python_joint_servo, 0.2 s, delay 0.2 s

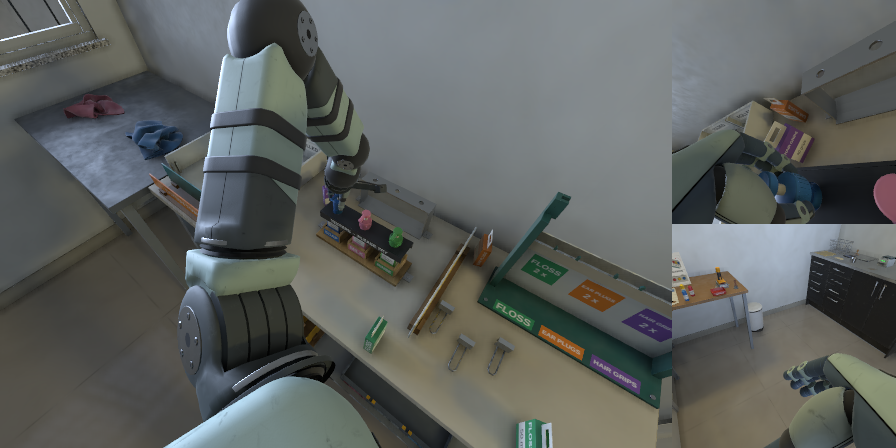R joints 167 8 18 92 83 -34 83, 468 -372 1325, 64 -26 -73, -57 -79 -21, 81, tips 13 -10 103, 18 89 104, 3 90 105, -11 90 102. L joints 147 36 -20 115 31 13 18, 388 520 960, -6 -2 -100, -45 -89 4, 24, tips 12 -21 104, 18 -57 105, 3 -58 105, -10 -52 102. Torso joints 787. Base. Head 58 50. Camera 94 67 1516, 34 54 -77, 85 -53 0
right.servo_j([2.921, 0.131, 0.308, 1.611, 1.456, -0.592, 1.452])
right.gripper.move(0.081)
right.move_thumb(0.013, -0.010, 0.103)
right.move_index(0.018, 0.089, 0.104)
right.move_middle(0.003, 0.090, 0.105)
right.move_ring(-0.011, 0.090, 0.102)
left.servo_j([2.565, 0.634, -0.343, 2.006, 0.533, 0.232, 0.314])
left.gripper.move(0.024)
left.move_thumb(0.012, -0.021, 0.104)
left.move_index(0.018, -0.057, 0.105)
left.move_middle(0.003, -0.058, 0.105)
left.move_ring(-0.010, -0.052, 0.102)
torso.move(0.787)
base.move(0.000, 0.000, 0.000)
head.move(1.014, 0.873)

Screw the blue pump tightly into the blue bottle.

right.servo_j([2.918, 0.128, 0.308, 1.607, 1.457, -0.594, 1.452])
left.servo_j([2.529, 0.646, -0.332, 1.993, 0.524, 0.251, 0.318])
left.gripper.move(0.009)
left.move_thumb(0.014, -0.036, 0.100)
left.move_index(0.017, -0.049, 0.103)
left.move_middle(0.004, -0.052, 0.104)
